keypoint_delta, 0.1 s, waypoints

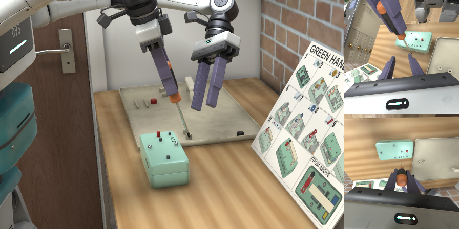R -16 372 1155, 28 95 14, -3 -14 99, 29. L 60 429 1185, -24 75 -61, -58 39 72, 46. Base. Camera 574, -1 36 93, 100 3 0

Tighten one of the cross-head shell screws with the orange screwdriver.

R528473497459505509451517452 L500500501 B500500500
